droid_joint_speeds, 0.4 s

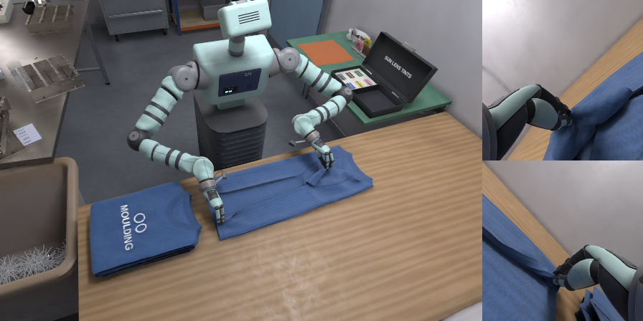R joints 44 58 -42 108 19 -61 87, 627 -248 32, 50 0 -87, 87 1 50, 0, tips 13 34 105, 19 43 106, 3 41 105. L joints 50 59 -55 127 30 -112 127, 547 234 63, 51 17 -84, -79 -28 -54, 0, tips 12 -33 105, 18 -44 106, 3 -41 106. Torso joints 175. Base. Camera 1154 -393 985, -61 25 -75, 34 94 3

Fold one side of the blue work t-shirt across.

[0.17, 0.05, -0.05, -0.06, 0.27, -0.04, -0.08, 1.00, 0.000, 0.000, 0.000, 0.000, 0.000, 0.000, 0.000, 0.000, 0.000, 0.35, 0.18, 0.18, -0.10, 0.56, 0.35, -0.45, 1.00, 0.000, 0.000, 0.000, 0.000, 0.000, 0.000, 0.000, 0.000, 0.000, -0.002, 0.000, 0.000, 0.000]
